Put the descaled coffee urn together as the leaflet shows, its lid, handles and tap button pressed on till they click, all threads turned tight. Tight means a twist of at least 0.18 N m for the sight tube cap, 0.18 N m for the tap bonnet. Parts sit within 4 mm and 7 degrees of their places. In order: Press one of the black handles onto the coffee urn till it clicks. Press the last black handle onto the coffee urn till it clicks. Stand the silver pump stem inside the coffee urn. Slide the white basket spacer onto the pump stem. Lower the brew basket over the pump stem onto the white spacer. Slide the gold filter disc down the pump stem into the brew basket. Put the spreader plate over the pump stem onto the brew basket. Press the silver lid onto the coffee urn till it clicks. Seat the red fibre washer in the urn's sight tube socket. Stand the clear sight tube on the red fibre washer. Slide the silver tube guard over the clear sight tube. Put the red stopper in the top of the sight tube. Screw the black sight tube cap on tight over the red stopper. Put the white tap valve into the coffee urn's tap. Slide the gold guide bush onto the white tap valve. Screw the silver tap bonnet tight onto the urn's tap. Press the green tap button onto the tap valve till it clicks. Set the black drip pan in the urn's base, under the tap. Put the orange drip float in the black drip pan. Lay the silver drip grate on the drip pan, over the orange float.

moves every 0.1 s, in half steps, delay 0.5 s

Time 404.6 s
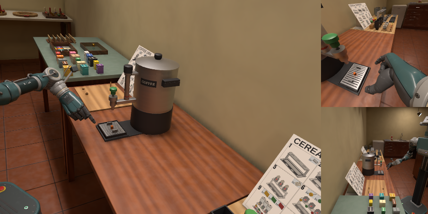C527 R443637483550579535556501417054t515499624i515594626m507543574r490540566l479539559e374592411

hold
hold
hold
hold
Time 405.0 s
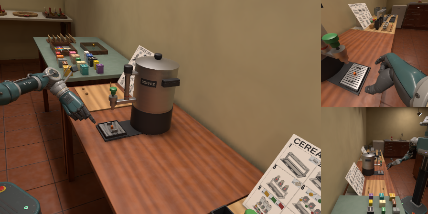C527 R443637483550579535556501417054t515499624i515594626m507543574r490540566l479539559e374592411

hold
hold
hold
hold
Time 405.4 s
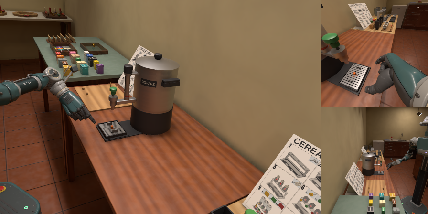C527 R443637483550579535556501417054t515499624i515594626m507543574r490540566l479539559e374592411

done
